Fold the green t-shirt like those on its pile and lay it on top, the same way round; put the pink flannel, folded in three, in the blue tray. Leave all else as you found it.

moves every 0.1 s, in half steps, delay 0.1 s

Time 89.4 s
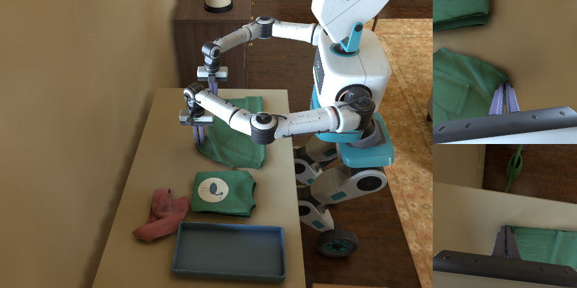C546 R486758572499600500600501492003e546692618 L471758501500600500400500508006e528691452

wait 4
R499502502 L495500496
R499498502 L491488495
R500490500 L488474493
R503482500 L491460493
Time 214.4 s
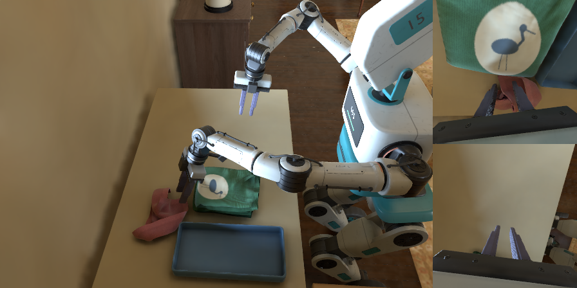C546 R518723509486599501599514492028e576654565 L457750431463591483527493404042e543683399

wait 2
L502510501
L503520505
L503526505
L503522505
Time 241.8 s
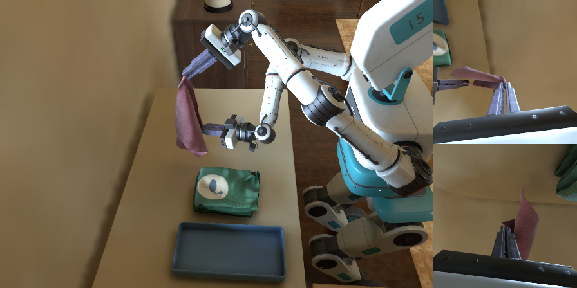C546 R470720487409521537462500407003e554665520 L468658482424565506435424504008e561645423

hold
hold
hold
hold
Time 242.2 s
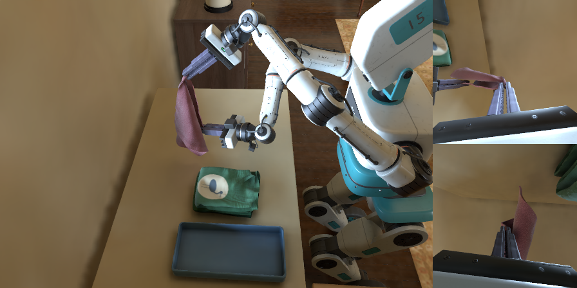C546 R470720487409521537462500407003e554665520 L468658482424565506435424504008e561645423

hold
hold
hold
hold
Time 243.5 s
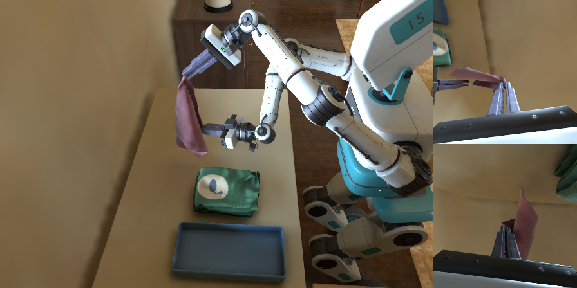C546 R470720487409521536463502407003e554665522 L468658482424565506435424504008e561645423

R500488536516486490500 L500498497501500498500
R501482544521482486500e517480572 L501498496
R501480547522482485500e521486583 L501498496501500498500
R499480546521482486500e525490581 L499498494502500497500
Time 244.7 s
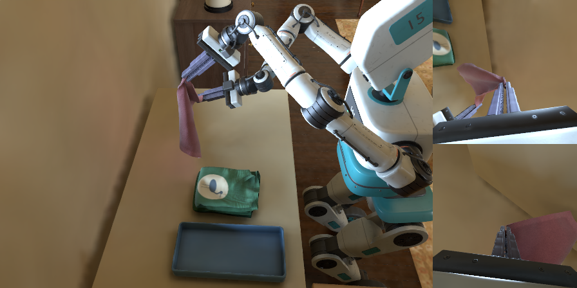C546 R471705515409539513509550414003e574654563 L468658479428568510431427502008e560644419

R503468535522482485500e539490534 L499504494
R502470532522482485500e534490527 L501506496502500497500
R502472530522482485500e528496525 L501506493
R502474527522480485500 L501510493501500498500
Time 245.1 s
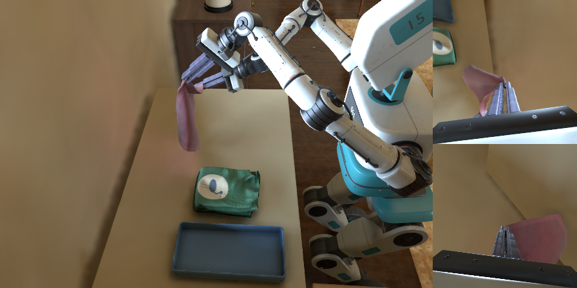C546 R472699521412547508525560424003e580653569 L468659478429570511430429501008e559645418

R502478527522480485500 L498516493501500498500
R502476527522482485500 L499520494502500497500
R501476524522482485500 L499524494502500497500
R502478520522480485500 L499526494502500497500
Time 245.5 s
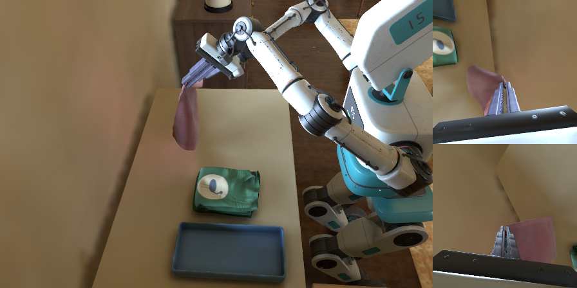C546 R472693528418557504544568442003e586650572 L468663476430571512429430500008e557646413

R502478517522480485500 L498526493
R500476516523482487500 L499528494502500497500e497502475
R500476513524482486500 L501528493e496502476
R501476511522482485500 L501526493502500497500
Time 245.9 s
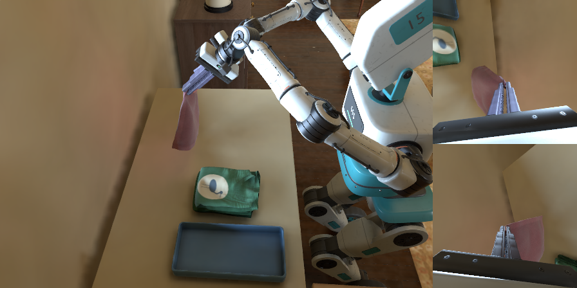C546 R472688531423564503557571458003e587648571 L468669475431572513428431498008e556647410

R501478508522482485500 L499528494
R501478508522480485500 L498528496502500497500
R502478507522480485500 L499528494
R501478506521482486500 L499528494502500497500
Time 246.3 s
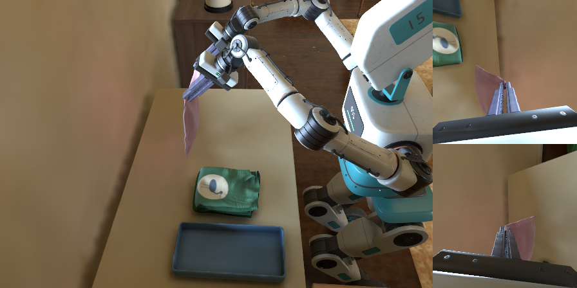C546 R472683533431572503570568479003e584646567 L468675474433573514426433497008e554649406

R500482503519486489500 L500524497
R500486500513490493500e493488479 L500518497
R500492500507494495500e497490488 L501510498
hold
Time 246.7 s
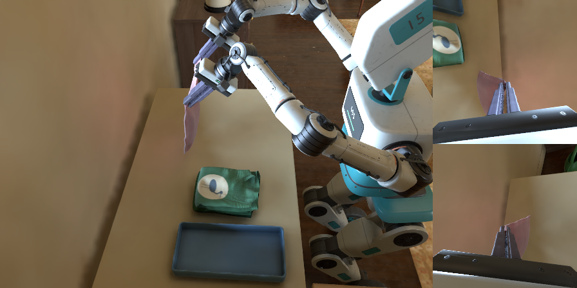C546 R473679533436577506576564494003e582643562 L468680473434573515426433497008e552651402

hold
hold
hold
hold
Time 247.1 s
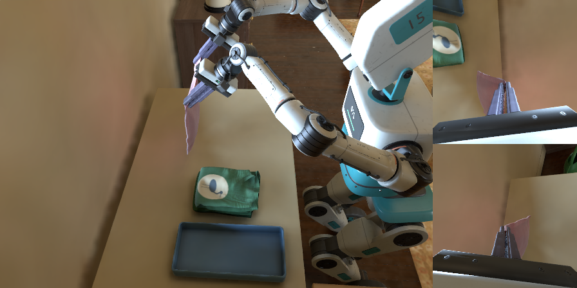C546 R472680533436577506577564494003e582643562 L468680473434573515425433497008e552651402

hold
hold
hold
hold
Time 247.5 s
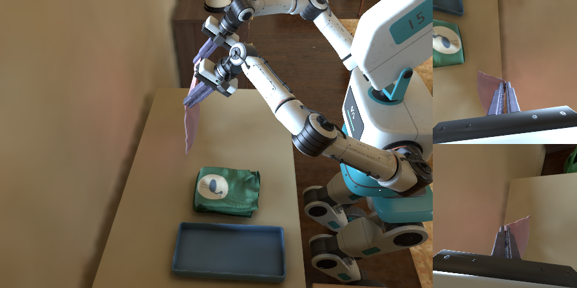C546 R472680533436577506577564494003e582643562 L468680473434573515425433497008e552651402

hold
hold
R501496498502494501500 L510496497500496500500
R502492494503490500500 L522492495500492500500
R506488489504486501500 L535484492501486498500
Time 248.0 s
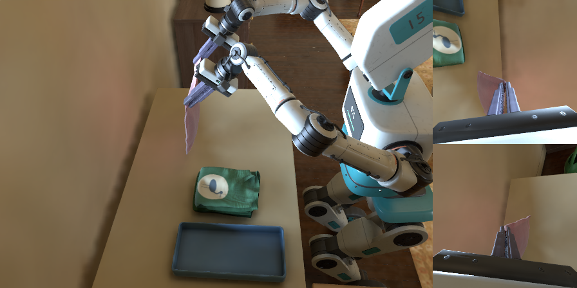C546 R472680533436577505576564496003e582643562 L468679473434573514425434496008e552650402

R506486487504482501500 L543480488501482498500
R506484487504480501500 L547480489500480497500
R506486487504478501500 L549480490500480497500e521472506
R505486484506478502500 L549480490500480497500e522472507
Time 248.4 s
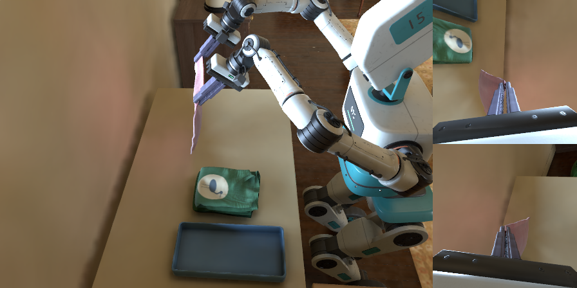C546 R474676530435576499576565507003e582644563 L477676471433574506426434486008e555646402

R507486485507480501500 L549480490500480497500e519476508
R507484485506480499500 L547482489500480497500e518478509
R506486487504480501500 L546482491500482497500
R503490490504484501500 L537486491500484497500
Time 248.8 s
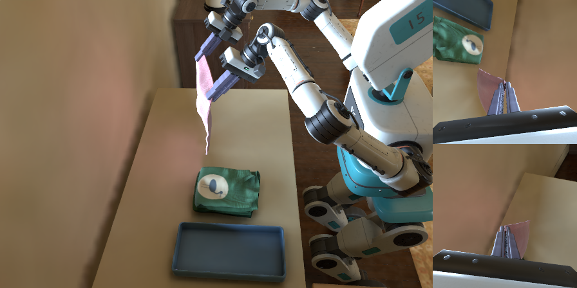C546 R475673527436576492573564522003e583644564 L488671468434575497428435475008e559640403

R503492492503488500500 L526488493501488498500
R501496496 L514496496
hold
hold
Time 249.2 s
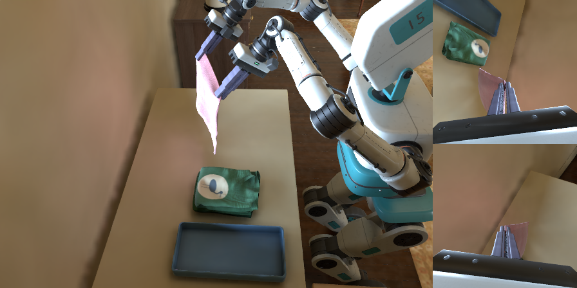C546 R476671525436576488571564530003e582645564 L494669467435576491430436468008e562638404

hold
hold
hold
hold
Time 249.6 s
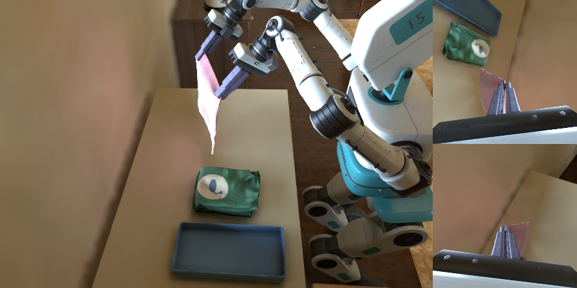C546 R476672525436576488571564530003e582645564 L494669467435576491430436469008e562638404

hold
hold
hold
hold
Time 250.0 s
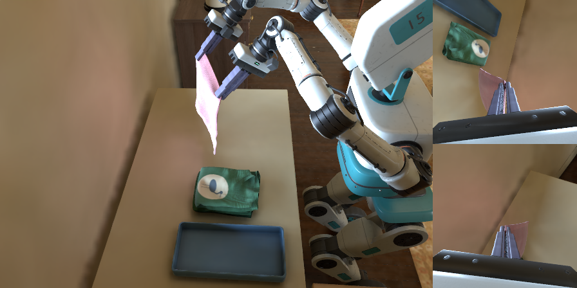C546 R476672525436576488571564529003e582645564 L494669467435576491430436469008e562638404

hold
hold
hold
L500498500
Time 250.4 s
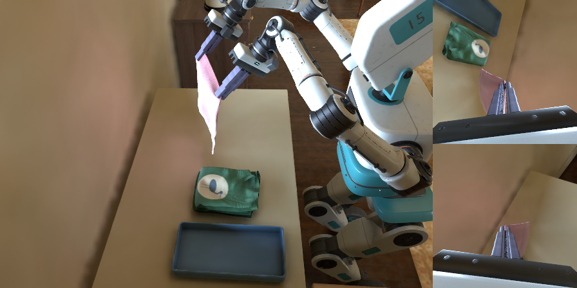C546 R476672525436576488571564529003e582645564 L494669467435576492430436469008e562638404

hold
hold
hold
hold
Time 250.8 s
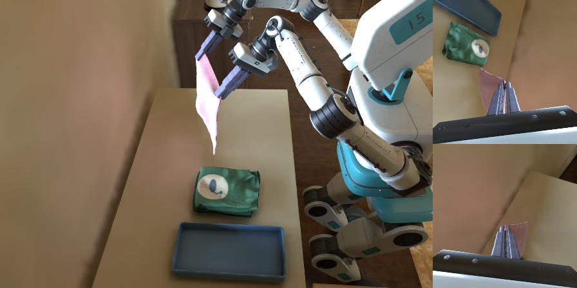C546 R476672525436576488571564529003e582645564 L494669467435576492430436469008e562638404

hold
hold
hold
hold
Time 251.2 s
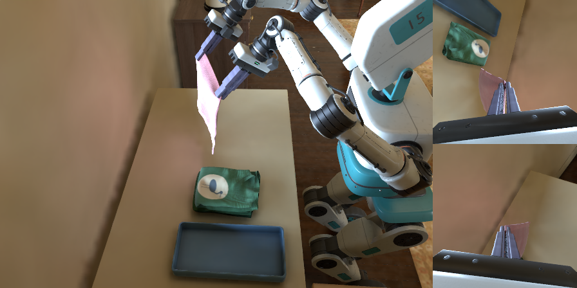C546 R476672525436576488571564529003e582645564 L494669467435576492430436469008e562638404

B498500500
B487500500
B471500500
B457500500
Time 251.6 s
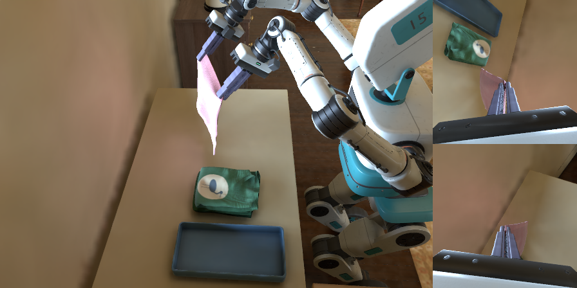C546 R478672525437577488571564529003e584645564 L497669467436576491429437469008e564638404

R506494499500500503500 B453500500
B457500500
L497502500 B470500500
B486500500
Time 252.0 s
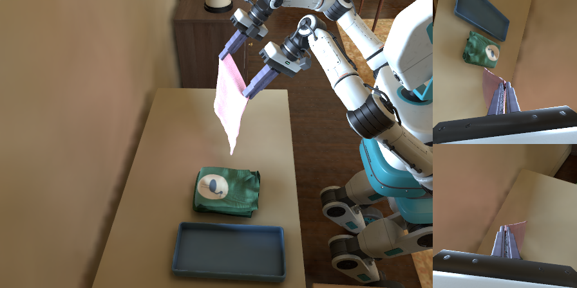C546 R500671524436576488570565529003e607645563 L519668465435576492430436469008e586638403

B498500504
B503500512
B502500521
R501498496 B500500530
